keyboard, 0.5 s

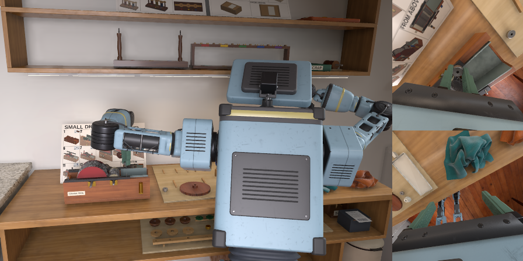R 495 374 1455, 0 100 0, 100 0 -10, 110. L -315 517 1465, 0 100 1, 67 1 -74, 22. Base. Camera 654, 1 24 97, 100 -2 0

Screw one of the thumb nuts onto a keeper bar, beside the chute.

L> f11 s1 x22
